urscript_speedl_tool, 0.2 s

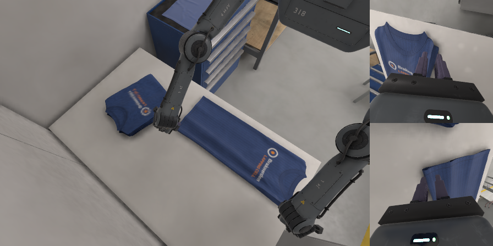R -92 954 405, 21 94 27, 59 -34 73, 23. L 399 954 6, 21 94 27, -60 34 -73, 22. Base. Camera 1029, -4 91 40, 100 5 0

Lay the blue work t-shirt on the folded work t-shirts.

speedl(in_tool([-0.011, 0.007, -0.002, 0.02, 0.00, -0.07]), a=5) # right
rq_move(85) # right
speedl(in_tool([-0.012, -0.014, 0.007, -0.04, 0.01, -0.07]), a=5) # left
rq_move(86) # left
set_base([0.000, 0.000, 0.00])
